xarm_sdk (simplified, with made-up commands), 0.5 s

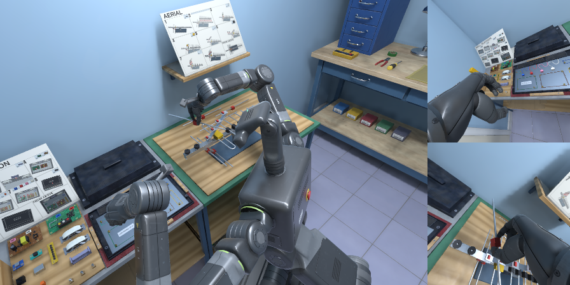R 474 -165 1087, 0 0 -100, 89 -45 0, 12, tips 15 28 124, 15 65 125, 7 45 63, -10 42 56, -22 42 51. L 365 359 1123, 10 1 -100, -99 -9 -10, 35, tips 15 -22 124, 23 -72 125, 6 -72 125, -10 -40 66, -21 -39 60. Base. Camera -61 571 1739, 39 -64 -66, -88 -47 -6
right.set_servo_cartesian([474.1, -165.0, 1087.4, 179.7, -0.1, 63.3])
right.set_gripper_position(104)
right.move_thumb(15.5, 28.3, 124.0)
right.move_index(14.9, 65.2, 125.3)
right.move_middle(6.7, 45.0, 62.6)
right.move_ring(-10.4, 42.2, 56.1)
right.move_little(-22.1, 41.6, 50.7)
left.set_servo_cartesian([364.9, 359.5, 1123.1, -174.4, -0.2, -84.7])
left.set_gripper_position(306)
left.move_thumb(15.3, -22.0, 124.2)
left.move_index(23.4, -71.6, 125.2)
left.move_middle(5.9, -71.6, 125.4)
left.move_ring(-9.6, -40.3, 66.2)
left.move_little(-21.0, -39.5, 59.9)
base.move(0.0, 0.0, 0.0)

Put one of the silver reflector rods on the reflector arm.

right.set_servo_cartesian([453.5, -190.6, 1037.1, 179.7, -0.1, 44.1])
right.set_gripper_position(0)
right.move_thumb(16.3, 40.5, 120.2)
right.move_index(17.3, 52.5, 121.4)
right.move_ring(-10.6, 42.4, 56.0)
right.move_little(-21.8, 41.6, 50.6)
left.set_servo_cartesian([364.6, 359.6, 1123.3, -174.4, -0.3, -84.7])
left.set_gripper_position(309)
left.move_thumb(15.1, -21.8, 124.2)
left.move_index(23.3, -71.6, 125.2)
left.move_middle(5.7, -71.0, 125.5)
left.move_ring(-10.4, -40.2, 66.0)
left.move_little(-20.8, -39.5, 59.9)
base.move(0.0, 0.1, 0.0)
